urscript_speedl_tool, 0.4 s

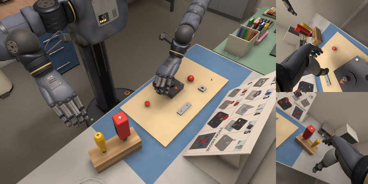R -222 473 342, 0 100 0, 70 0 -71, 96, tips 15 -12 123, 21 106 124, 4 106 125, -13 107 122, -28 104 102. L 90 618 547, 10 98 -17, 75 4 66, 63, tips 15 -11 124, 21 -89 125, 4 -89 126, -13 -85 122, -26 -84 111. Base. Camera 1585, -4 77 64, 100 5 0

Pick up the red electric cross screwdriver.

speedl(in_tool([0.000, 0.000, 0.000, 0.00, 0.00, 0.00]), a=5) # right
rq_move(0) # right
set_thumb([0.000, 0.000, 0.000]) # right
set_index([0.000, 0.000, 0.000]) # right
set_middle([0.000, 0.000, 0.000]) # right
set_ring([0.000, 0.000, 0.000]) # right
set_little([0.000, 0.000, 0.000]) # right
speedl(in_tool([-0.004, -0.216, -0.084, 0.01, -0.46, 0.14]), a=5) # left
rq_move(96) # left
set_thumb([0.000, 0.000, 0.000]) # left
set_index([0.000, 0.004, 0.000]) # left
set_middle([0.000, 0.004, -0.001]) # left
set_ring([0.000, 0.000, 0.000]) # left
set_little([0.000, 0.000, 0.000]) # left
set_base([0.000, 0.000, 0.000])
